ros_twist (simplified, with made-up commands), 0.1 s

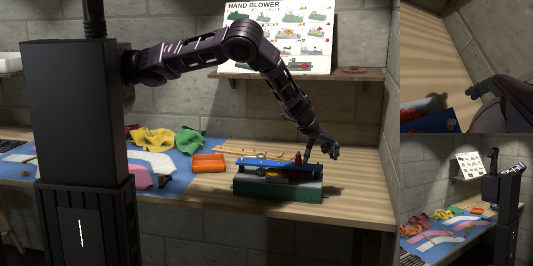R 144 -655 126, 1 0 -100, 51 -86 0, 81, tips 13 -10 103, 20 87 105, 5 89 105, -8 34 55, -18 32 50. Base. Camera -1077 -582 579, 93 23 -29, 23 -97 -4

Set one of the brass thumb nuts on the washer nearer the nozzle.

twist: {linear: {x: 0.007, y: 0.132, z: 0.032}, angular: {x: -0.02, y: 0.03, z: 0.26}}
gripper: {position: 0.060}
thumb: {thumb_x: 0.000, thumb_y: 0.059, thumb_z: -0.001}
index: {index_x: 0.000, index_y: -0.048, index_z: -0.001}
middle: {middle_x: 0.001, middle_y: -0.028, middle_z: 0.000}
ring: {ring_x: 0.000, ring_y: 0.000, ring_z: 0.000}
little: {little_x: 0.000, little_y: 0.000, little_z: 0.000}
cmd_vel: {linear: {x: 0.000, y: 0.000}, angular: {z: 0.00}}
